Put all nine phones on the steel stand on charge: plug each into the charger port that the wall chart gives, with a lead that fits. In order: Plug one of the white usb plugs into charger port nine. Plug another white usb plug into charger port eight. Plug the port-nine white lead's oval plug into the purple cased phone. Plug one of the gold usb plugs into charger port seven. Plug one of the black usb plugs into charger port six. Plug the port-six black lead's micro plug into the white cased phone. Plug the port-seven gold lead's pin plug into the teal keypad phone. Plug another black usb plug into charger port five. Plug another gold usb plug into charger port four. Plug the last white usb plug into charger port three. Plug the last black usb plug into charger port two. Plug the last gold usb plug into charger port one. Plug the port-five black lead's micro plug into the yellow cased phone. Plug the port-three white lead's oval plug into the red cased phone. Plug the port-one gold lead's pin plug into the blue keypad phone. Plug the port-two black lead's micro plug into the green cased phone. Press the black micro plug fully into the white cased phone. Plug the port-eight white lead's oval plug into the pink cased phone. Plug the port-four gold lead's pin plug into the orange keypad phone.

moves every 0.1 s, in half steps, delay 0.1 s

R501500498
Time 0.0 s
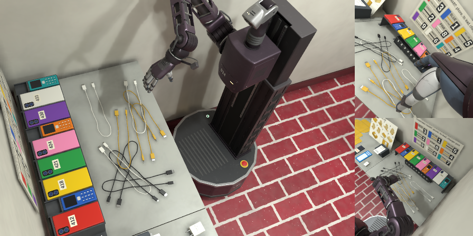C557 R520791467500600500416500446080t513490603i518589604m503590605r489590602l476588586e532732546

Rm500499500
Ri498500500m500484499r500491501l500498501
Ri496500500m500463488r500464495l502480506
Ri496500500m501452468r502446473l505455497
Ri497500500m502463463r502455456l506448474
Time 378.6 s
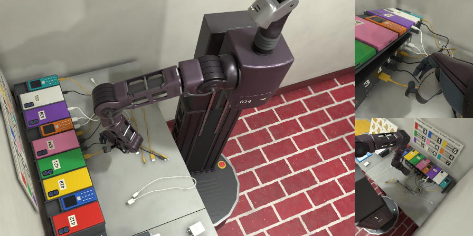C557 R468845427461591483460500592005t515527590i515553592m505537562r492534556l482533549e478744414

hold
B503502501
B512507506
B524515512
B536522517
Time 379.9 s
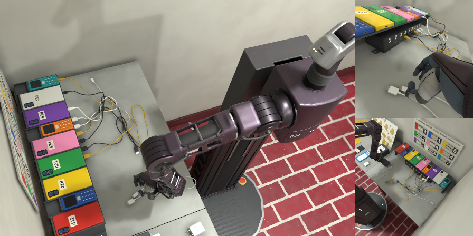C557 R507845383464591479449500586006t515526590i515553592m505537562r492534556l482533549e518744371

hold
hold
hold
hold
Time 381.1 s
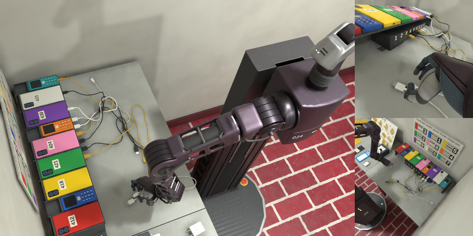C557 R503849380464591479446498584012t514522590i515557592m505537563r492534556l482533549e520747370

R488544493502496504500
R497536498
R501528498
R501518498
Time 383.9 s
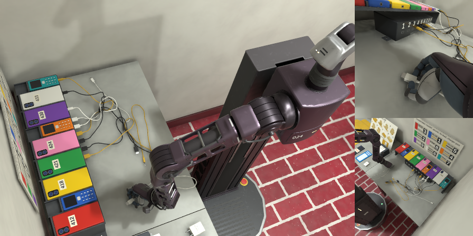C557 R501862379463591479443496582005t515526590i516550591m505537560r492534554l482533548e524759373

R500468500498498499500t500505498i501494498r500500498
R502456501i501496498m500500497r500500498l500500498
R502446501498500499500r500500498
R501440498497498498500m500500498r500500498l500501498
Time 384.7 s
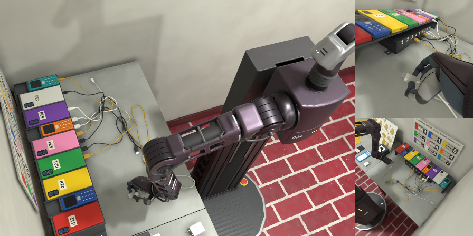C557 R501844378465591475441500581005t515526590i515550592m505537554r492534549l482534544e519742370

Rt501504499i501496498
Rr500501499
R503498499 B499499499
Rr500501500 B492495494
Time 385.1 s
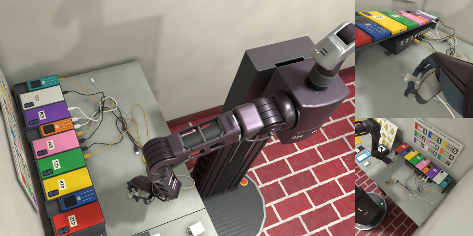C557 R501844378465591476442500581006t516526590i515550592m505538553r491535548l482535543e519741369

B480487484
R497502505499500497500 B467479473
R492502509 B459475467
B457474465
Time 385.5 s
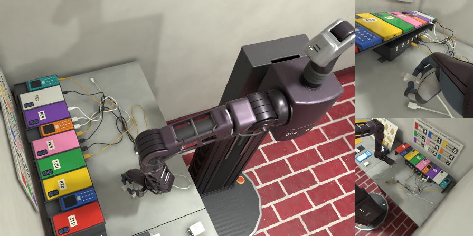C557 R492844388464591478445499584006t516526590i515550592m505538553r491535548l482535543e509741380

B461476469
B470481476
B485490487
hold
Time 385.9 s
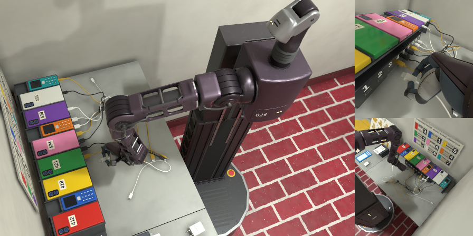C557 R471844415464591480453501588006t516526590i515550592m505538553r491536548l482535543e489741402

hold
hold
hold
hold
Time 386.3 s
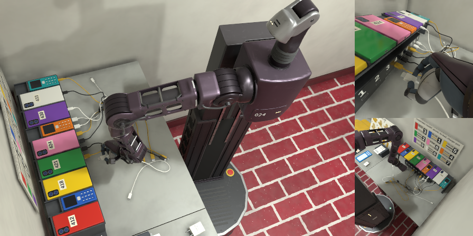C557 R472844414463591481454500589006t516526590i515550592m505538553r491536548l482535543e488741404

hold
hold
hold
hold
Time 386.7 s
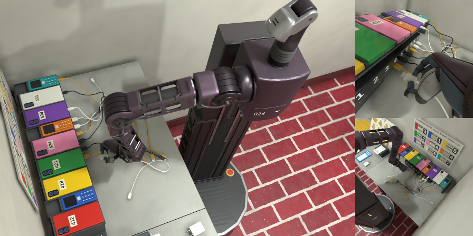C557 R471844415463591481454500589006t516526590i515550592m505538553r491536548l482535543e488741404

hold
R496514500500502500500
R487528501503504499500
R478542499503506499500
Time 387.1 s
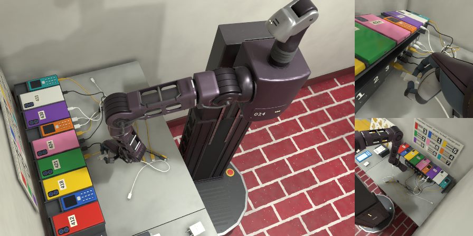C557 R471845415463591481454500589006t516526590i515550592m505538553r491536548l482535543e488742404

R473548497504506500500
R472542494504508500500t500505498i500495498
R473528493503506499500t501506497i501494497
R479512493501504498500t500507497i501493497r500501499
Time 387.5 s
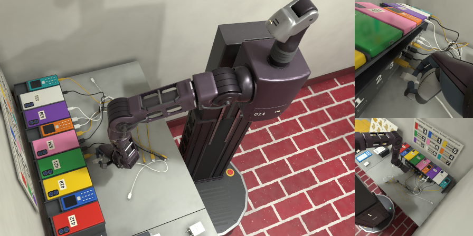C557 R465854415463592485459498591006t516526590i515550592m505538553r491536548l482535543e490750405

R485504494t500506497i501494497
R493500497t500505498i501496498
hold
hold
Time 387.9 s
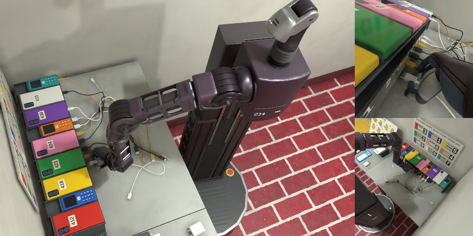C557 R461856414463592486460498592005t516526590i515550592m505538553r492536547l482535543e491752405

hold
hold
hold
R499500497501500503500
R496500494
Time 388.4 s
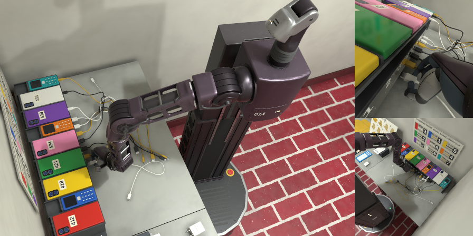C557 R461856414463592486460498592005t516526590i515550592m505538553r492536547l482535543e491752405

R496500494501500503500
R495498496
R495498496
R492498494500502500500i501495498
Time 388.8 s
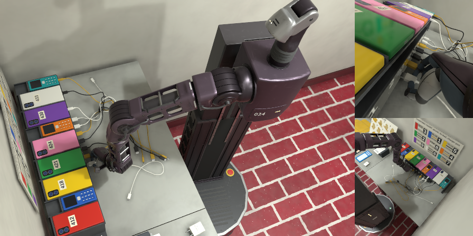C557 R460856413462592487460497592005t516526590i515550592m505538553r492536547l482535543e491753405

R491498496t501506497i501494497
R491500496500502500500t501507497
R491500496499502502500t501509496i501493496
Rt501510496i501492496
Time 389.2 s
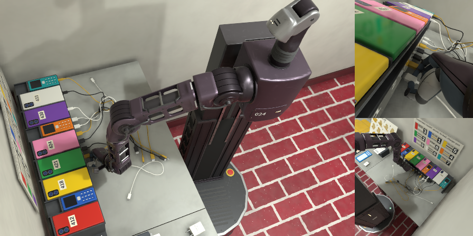C557 R460856413462592488462497592005t516525590i515550592m505538553r492536547l482535543e491753405

Ri502491495
hold
hold
R493498497t502516492i503486492
R489498495500500500500t502519490i503484489
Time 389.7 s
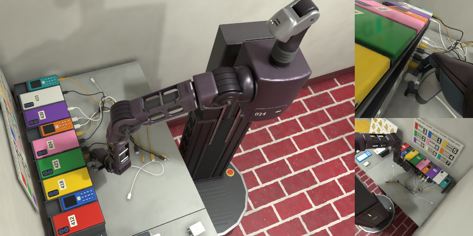C557 R459856413462592488462497593005t516526590i515550592m505538553r492536547l482535543e492753405

R487498494500502500500t503520489i504483489
R485498494
Ri504482489
R487498494
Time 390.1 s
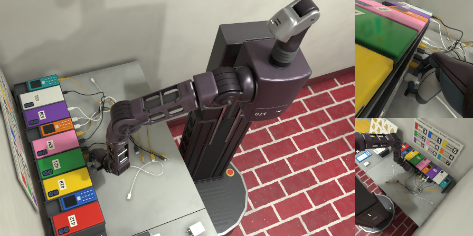C557 R459856412462592488464497593005t515526590i515550592m505538553r492536547l482535543e492753405

hold
R489500495
hold
hold
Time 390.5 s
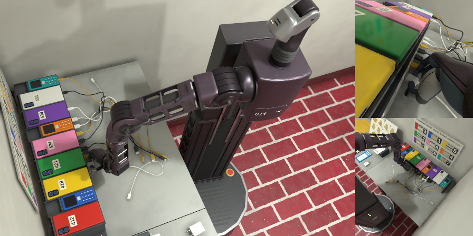C557 R458856412462592488464497593005t515526590i515550592m505538553r492536547l482535543e492753405

R497498497t502515492i503486491
R503498497t501505498i501495498
Rt500499500i500501500
R504498495500502500500t499496500i499503500
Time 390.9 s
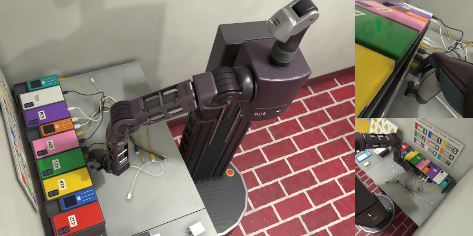C557 R459856412462592488463497593005t516526590i515550592m505538553r492536547l482535543e492753405

Rt499494501i499505500
R503500497500500500500t500496500
R509502504499498502500t500499500
R517504512497496501500
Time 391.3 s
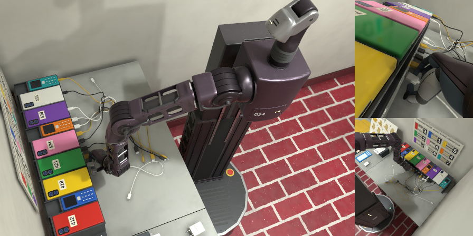C557 R459856411461591488464497593012t515521591i515554592m505538553r492536547l482535543e492753404

R519504517496494500500t500501500i500502500
R514502517493494501500t500501500
Rt500501500i500502500m500499504r500500502l500500502
Ri500501500r500500503
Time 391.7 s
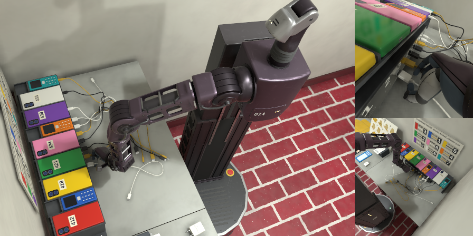C557 R462857414461591484460500592012t515522591i515555592m505538553r492536547l482535543e491753406

R503500499m500499504l500500502
Rm500500502
Ri499501500r500499501
Rt500505500i500495500m500500505r500497506l501498505
hold
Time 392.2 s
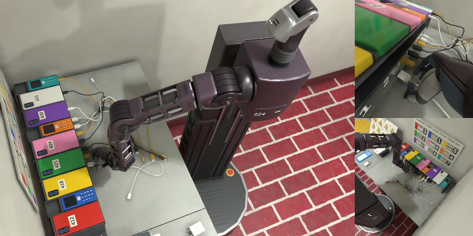C557 R462857414461591484460500592011t515522591i515556592m505537558r492536550l482535545e491753406

Ri501495500r500499504
R502498501i501495500
Rt500502500i501495500
Rt500497500i501495500
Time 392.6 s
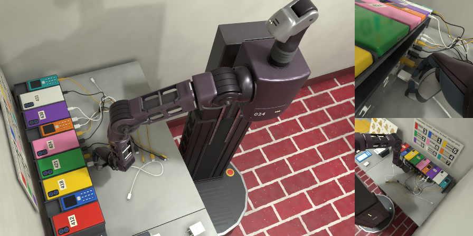C557 R462857414461591484460500592004t515527591i515550592m505537562r492534555l482533550e491753406

Ri501495500
Rt500499500i500499500
Rt500504498i500498498m500500499l500500499
Rt500508497i500496496m500500497r500500498l500500498
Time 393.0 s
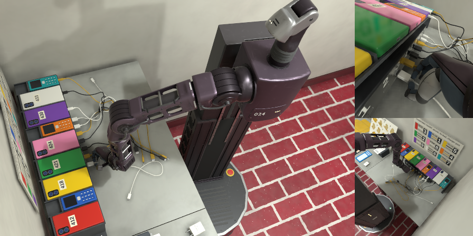C557 R462857414461591484460500592003t515525591i516545592m505537562r492534555l482533550e491753406

Rt501509496i501494496
Rt501505498i501496498m500500497r500500497l501500498
R501498498t501504499m500500497l501500498
R495498496t500505499i500496499r500500498
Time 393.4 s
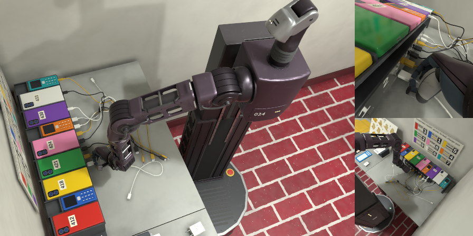C557 R462857414461591484460500592000t515530589i516543590m505537559r492534553l482533548e491753406

R492498492i500495498m500500497r500500498l500500498
R491498492t501506498r500500498l500500498
R489498491t501507497i501493497m500500498r500500498
R484498491t502508497m500500498r500500498l500500498
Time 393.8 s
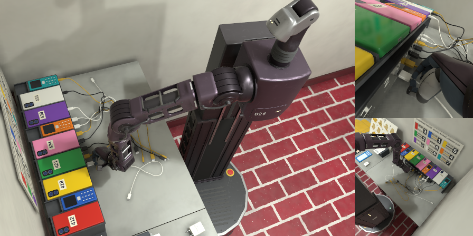C557 R462857414461591484461500592000t514530590i516543590m505537556r492534551l482533546e491753406

R482498490m500500498r500500498
R486498487i500492495m500501498r500501498
R485496485499498502500l500501499
R484498487
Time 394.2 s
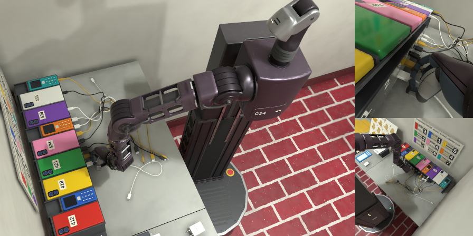C557 R461857414461591484461500592000t515531590i518543591m505537554r492534549l482533544e492753406

Rr500501499
hold
hold
R495498496t501506497i501493496r499501500
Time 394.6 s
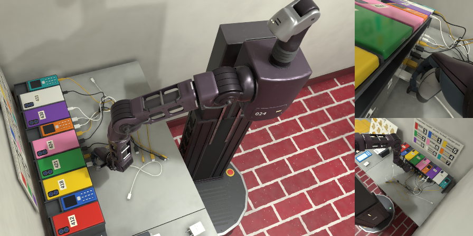C557 R461857414461591483461500592000t514531590i516543591m505538553r492535547l482534543e492753406

R502498501t501502499i500500499m500499504r499500503l500500501
R502498501t501497500i499507500m500499508r500499507l500499505
Rt499495501i496509501m500500507l500499504
Rt500495501i498510501m500500505r500500503
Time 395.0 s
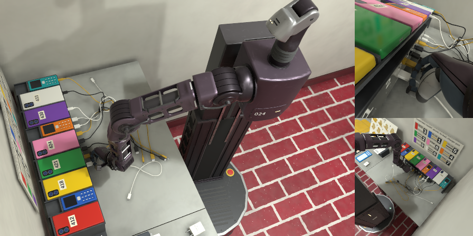C557 R461857414461591483460500592000t515530590i517545591m505537556r491535550l482534545e491753406

R504498500t500495501i498507501m500500503r500500502l500500501
R508496501i499502500l500500501
R514492504
R520486509t500501500r500500501l500500501
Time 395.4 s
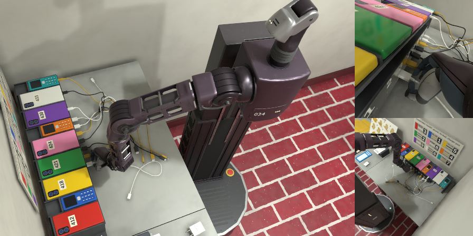C557 R461857414461591483460500592008t515525590i515554592m505537562r492534554l482533548e491753406

R528478512i500499500l500500501
R539466517
R545458517l501500501
R539458515
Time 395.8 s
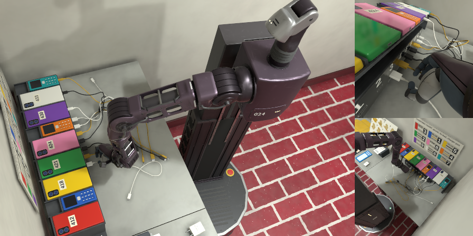C557 R466852416461591483460500592007t515526590i515553592m505537562r492534555l482533549e490748405

R526466511
R513480506
hold
hold
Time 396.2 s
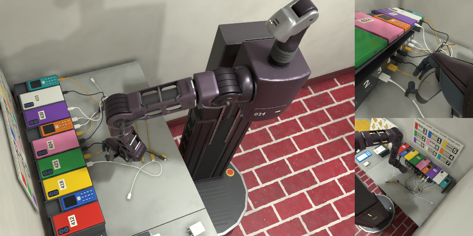C557 R472846419461590483460500592006t515526590i515553592m505537562r492534555l482533550e488743404

hold
B500503496
B499511483
B499521466
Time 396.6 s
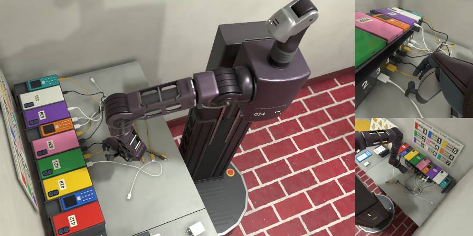C557 R472846420461591484461500592006t515526590i515553592m505537562r492534555l482533550e489743405

B499531451
B499538441
B499542436
R502498499 B499540438
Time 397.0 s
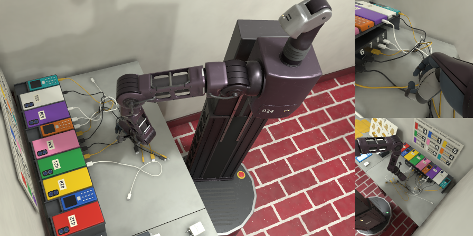C557 R484845443459591490476500597006t515526590i515553592m505537562r492534555l482533550e496743423

B499535445
B499526458
B499515475
hold
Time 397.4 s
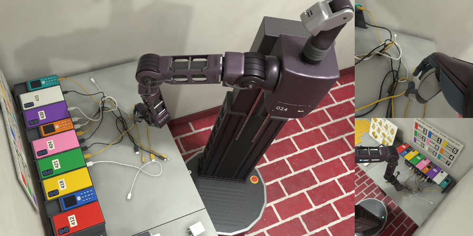C557 R498845464458590496490500600006t515526590i515553592m505537562r492534555l482533550e508743443

hold
hold
hold
hold
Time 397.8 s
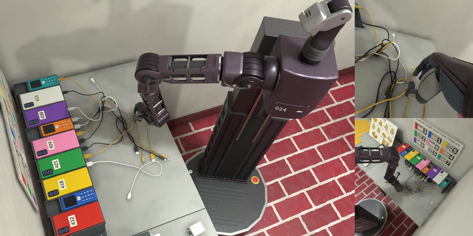C557 R498846464458591496491500600006t515526590i515553592m505537562r492534555l482533550e509743445

hold
hold
hold
R501496494500492500500t499494501i499506500
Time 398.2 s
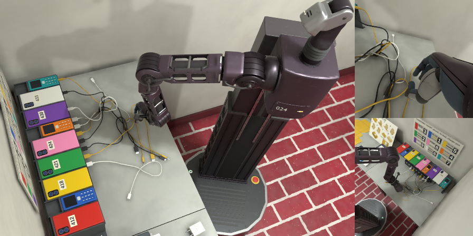C557 R498845464458591496491500600006t515526590i515553592m505537562r492534555l482533550e509743445

R501492490500482500500
R501490486500470500500t499495500
R499492486500464500500
R499492486500462500500
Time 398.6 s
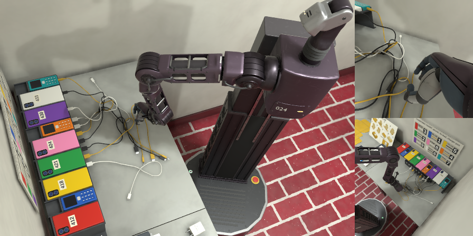C557 R498844462459591490476500597015t514520591i514559592m505537562r492534555l482533550e509742445

R499494486500460502500
R499496486500462502500
R499496486500462500500
R499496486500460500500
